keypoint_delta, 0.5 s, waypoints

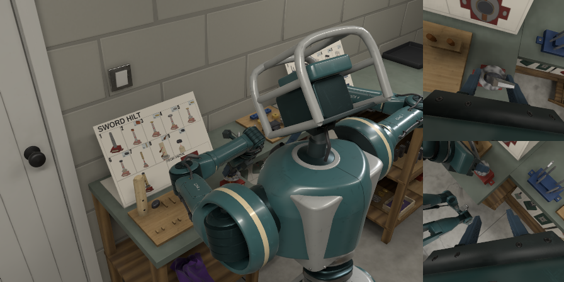R 259 784 1221, -47 88 -7, -15 0 99, 55. L 63 886 1171, -30 88 37, 78 0 62, 53. Base. Camera 1791, -1 55 84, 100 1 0

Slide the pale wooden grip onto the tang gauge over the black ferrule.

R500500500 L461447426510503498502504492 B500500500
